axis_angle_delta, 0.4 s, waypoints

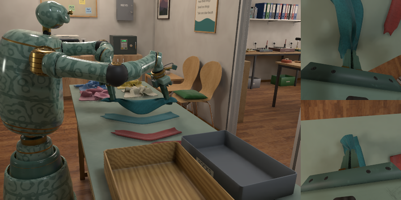R 656 -203 111, 37 10 -92, 21 -98 -2, 4. L 394 -146 108, 16 -14 -98, -68 -74 -1, 4. Base. Camera 153 -1426 469, 31 91 -28, 95 -32 2

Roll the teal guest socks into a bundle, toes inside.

right position: 0.1 -1.7 -0.8; gripper: 0.1
left position: -0.1 -2.1 -0.8; rotation: 0.12 0.13 0.98 0.4; gripper: 0.0
base: 0.0 0.0 0.0
